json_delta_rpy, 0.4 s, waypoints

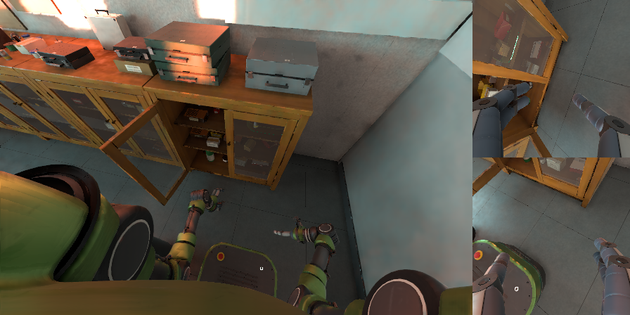R 369 -214 509, 38 36 -85, 60 -80 -8, 126, tips 0 -75 146, 12 74 147, -12 74 147. L 447 200 514, 67 -22 -71, -74 -23 -63, 67, tips 0 43 146, 12 -41 147, -12 -41 147. Camera 102 17 1472, 57 14 -81, 24 -97 0

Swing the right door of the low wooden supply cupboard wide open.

{"right": {"position": {"x": -1.2, "y": -33.0, "z": 0.3}, "rotation": {"roll": -0.1, "pitch": 0.0, "yaw": -6.6}}, "left": {"position": {"x": 97.5, "y": 21.1, "z": 44.2}, "rotation": {"roll": 5.1, "pitch": -10.1, "yaw": 0.7}, "grip": 0.38, "thumb": {"thumb_x": 0.0, "thumb_y": -14.1, "thumb_z": -2.2}, "index": {"index_x": 0.0, "index_y": 11.4, "index_z": -1.6}, "middle": {"middle_x": 0.0, "middle_y": 11.4, "middle_z": -1.6}}}
